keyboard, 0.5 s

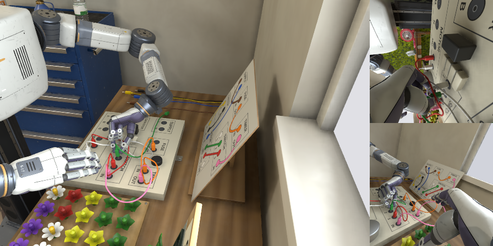R -251 473 449, 23 82 52, 83 -44 34, 96, tips 15 -12 123, 21 106 124, 4 106 125, -13 107 122, -28 104 102. L -201 599 663, -14 64 -76, 99 0 -17, 0, tips 15 -36 124, 16 -56 126, 7 -45 62, -10 -43 56, -22 -42 51. Base. Camera 661, 1 60 80, 100 -2 0

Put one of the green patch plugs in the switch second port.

L> f9 i1 j7 thumb 0 -4 -3 index 1 4 -3
